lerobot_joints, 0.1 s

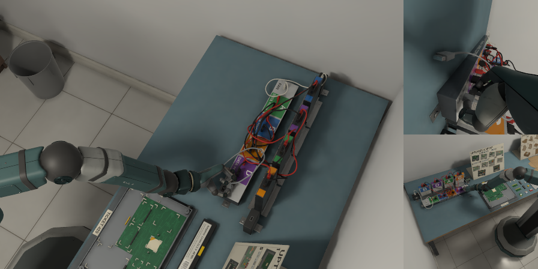R joints 48 82 68 -35 -66, 540 -578 45, 0 -83 -56, 100 -3 4, 4, tips 20 33 107, 18 59 108, 7 45 63. Torso joints 768. Base. Camera 102 -811 1431, 36 27 -89, 47 -88 -7
{"j1.pos": 48.4, "j2.pos": 82.4, "j3.pos": 67.5, "j4.pos": -34.7, "j5.pos": -65.8, "grip.pos": 4, "thumb_x.pos": 20.2, "thumb_y.pos": 33.2, "thumb_z.pos": 106.6, "index_x.pos": 18.1, "index_y.pos": 58.9, "index_z.pos": 108.2, "middle_x.pos": 6.6, "middle_y.pos": 44.8, "middle_z.pos": 62.9, "t1.pos": 768.0, "forward.pos": 0.0, "left.pos": 0.0, "turn_left.pos": 0.0}

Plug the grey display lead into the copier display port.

{"j1.pos": 48.3, "j2.pos": 82.3, "j3.pos": 67.7, "j4.pos": -34.9, "j5.pos": -65.6, "grip.pos": 0, "thumb_x.pos": 20.4, "thumb_y.pos": 34.1, "thumb_z.pos": 106.2, "index_x.pos": 18.2, "index_y.pos": 57.8, "index_z.pos": 107.7, "middle_x.pos": 6.6, "middle_y.pos": 44.8, "middle_z.pos": 62.8, "t1.pos": 768.3, "forward.pos": -0.1, "left.pos": 0.0, "turn_left.pos": 0.0}
